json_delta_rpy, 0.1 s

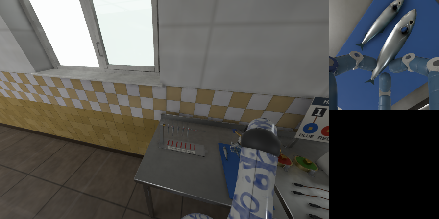R 583 -171 951, 1 17 -99, 20 -97 -16, 17, tips 0 -20 132, 13 8 131, -12 9 131. Base. Camera 26 174 1578, 81 21 -54, 25 -97 0

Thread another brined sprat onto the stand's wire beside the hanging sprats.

{"arm": {"position": {"x": 1.5, "y": 11.1, "z": 8.6}, "rotation": {"roll": 5.0, "pitch": -1.8, "yaw": 4.5}, "grip": 0.02}}
